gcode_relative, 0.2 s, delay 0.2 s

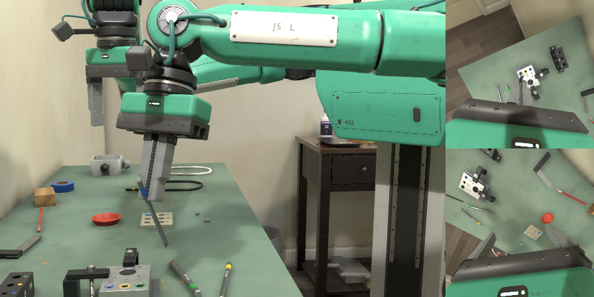R 641 -258 216, 0 0 -100, 0 -100 0, 110. L 758 -55 150, 30 5 -95, 19 -98 1, 5. Camera 1164 387 299, -77 -62 -16, -63 78 0

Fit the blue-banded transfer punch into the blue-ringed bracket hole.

T2 G91 G1 X10.0 Y-9.5 Z-2.6 A0.8 B-9.7 C-4.3 S0.0
